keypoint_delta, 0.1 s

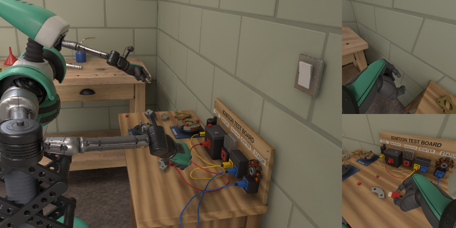R 15 521 919, -25 82 52, 91 0 43, 4, tips 15 33 124, 17 60 125, 6 45 63, -10 42 57, -22 42 51. L -112 456 1670, 67 71 -22, -31 0 -95, 15, tips 14 -26 124, 15 -68 125, 7 -43 74, -10 -41 66, -22 -39 60. Base. Camera 598, 1 36 93, 100 -3 0

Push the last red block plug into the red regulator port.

R503499514539501516534501503t503527488i504473487m500500500r500501499l501499500 L500500500499500496502500504t499500500i500500500m500500500r500500500l500500500
